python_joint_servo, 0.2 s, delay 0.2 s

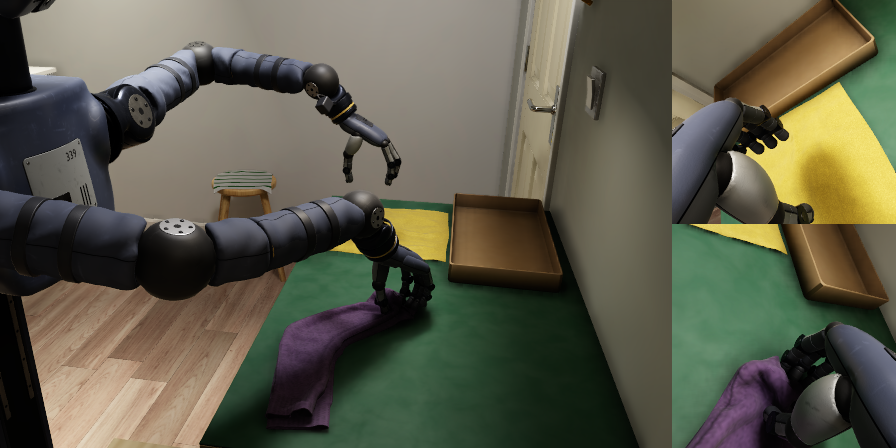R joints 80 -9 -90 54 75 -50 9, 591 201 816, -1 -2 -100, 56 83 -3, 33, tips 15 26 123, 21 73 125, 4 75 125, -12 71 122, -28 74 109. L joints 20 100 -20 110 80 -54 32, 479 487 943, 0 0 -100, -99 -16 0, 67, tips 15 -6 124, 21 -87 125, 4 -87 125, -13 -88 121, -28 -90 109. Torso joints 597. Base. Camera 737 -728 1360, -24 89 -39, 96 27 1
right.servo_j([1.392, -0.153, -1.563, 0.936, 1.314, -0.880, 0.156])
right.gripper.move(0.033)
right.move_thumb(0.015, 0.026, 0.123)
right.move_index(0.021, 0.073, 0.125)
right.move_middle(0.004, 0.075, 0.125)
right.move_ring(-0.012, 0.071, 0.122)
right.move_little(-0.028, 0.074, 0.109)
left.servo_j([0.352, 1.741, -0.353, 1.915, 1.399, -0.948, 0.559])
left.gripper.move(0.067)
left.move_thumb(0.015, -0.006, 0.124)
left.move_index(0.021, -0.087, 0.125)
left.move_middle(0.004, -0.087, 0.125)
left.move_ring(-0.013, -0.088, 0.121)
left.move_little(-0.028, -0.090, 0.109)
torso.move(0.597)
base.move(0.000, 0.000, 0.000)

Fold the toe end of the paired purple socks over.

right.servo_j([1.386, -0.136, -1.568, 0.962, 1.304, -0.877, 0.170])
right.gripper.move(0.011)
right.move_thumb(0.016, 0.040, 0.121)
right.move_index(0.021, 0.064, 0.123)
right.move_middle(0.004, 0.068, 0.124)
right.move_ring(-0.012, 0.067, 0.122)
right.move_little(-0.028, 0.070, 0.109)
left.servo_j([0.351, 1.737, -0.350, 1.912, 1.398, -0.951, 0.557])
left.gripper.move(0.066)
